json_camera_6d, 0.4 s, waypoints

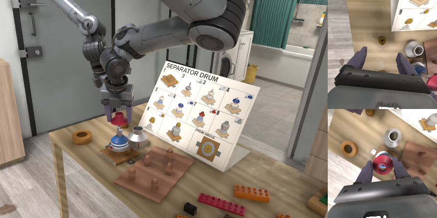R -146 28 896, -4 76 65, 100 7 -2, 56. L -197 -39 1067, 22 81 55, 55 37 -75, 84. Base. Camera 537, 6 -91 -40
{"right": {"position": [-0.146, 0.028, 0.896], "rotation": [0.056, -0.649, 0.758, 0.998, 0.067, -0.016], "gripper": 0.056}, "left": {"position": [-0.197, -0.039, 1.067], "rotation": [0.807, -0.466, 0.363, 0.549, 0.367, -0.751], "gripper": 0.084}, "base": [0.000, 0.000, 0.000]}

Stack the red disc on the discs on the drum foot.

{"right": {"position": [-0.147, 0.060, 0.909], "rotation": [0.056, -0.649, 0.759, 0.998, 0.067, -0.016], "gripper": 0.050}, "left": {"position": [-0.197, -0.039, 1.067], "rotation": [0.807, -0.466, 0.363, 0.549, 0.367, -0.751], "gripper": 0.084}, "base": [0.000, 0.000, 0.000]}
